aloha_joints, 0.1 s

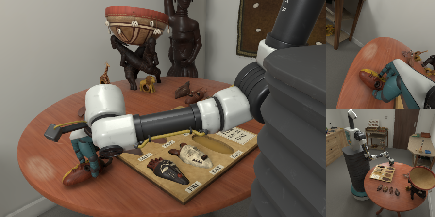R joints 3 9 83 -25 -68 67, 428 -384 27, 1 -1 -100, 50 -86 2, 29, tips 15 14 124, 15 72 125, 7 44 67, -9 40 59, -21 39 54. Torso joints 421. Base. Camera 337 195 436, -16 -89 -42, -98 20 -4
[0.058, 0.160, 1.440, -0.445, -1.180, 1.168, 0.30, 0.015, 0.014, 0.124, 0.015, 0.072, 0.125, 0.007, 0.044, 0.067, -0.009, 0.040, 0.059, -0.021, 0.039, 0.054, 0.421, 0.000, 0.000, 0.000]

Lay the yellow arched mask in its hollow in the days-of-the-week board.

[0.021, 0.178, 1.609, -0.382, -1.255, 1.039, 0.15, 0.016, 0.034, 0.121, 0.018, 0.054, 0.121, 0.007, 0.044, 0.064, -0.009, 0.041, 0.057, -0.021, 0.040, 0.052, 0.422, 0.000, 0.000, 0.000]
